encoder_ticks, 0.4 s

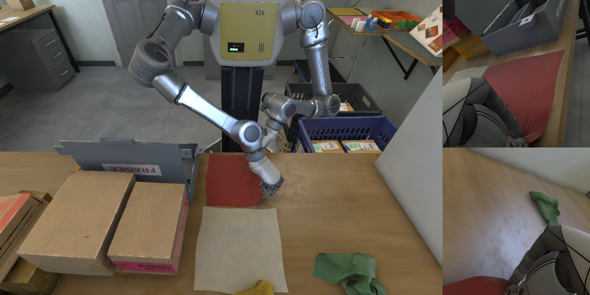R joints 82 29 -109 95 39 -34 73, 630 65 32, -4 -3 -100, 71 70 -5, 0, tips 17 42 134, 18 58 135, 7 49 68, -11 46 60. L joints 15 25 -48 127 18 -79 17, 461 39 15, 0 0 -100, -69 72 0, 0, tips 17 -43 133, 18 -58 134, 7 -47 71, -11 -45 62. Torso joints 698. Base. Camera 1099 -71 682, -72 -3 -69, -3 100 -1
2982,2375,809,3127,2494,1667,2876,0,17,42,134,18,58,135,7,49,68,-11,46,60,2213,2329,1502,3496,2257,1151,2246,0,17,-43,133,18,-58,134,7,-47,71,-11,-45,62,698,0,0,2048

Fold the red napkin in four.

2983,2375,809,3127,2494,1667,2876,1,18,54,130,19,48,131,7,49,68,-11,46,60,2213,2330,1503,3497,2258,1150,2246,0,17,-50,131,19,-54,132,7,-48,68,-11,-46,60,698,0,0,2048
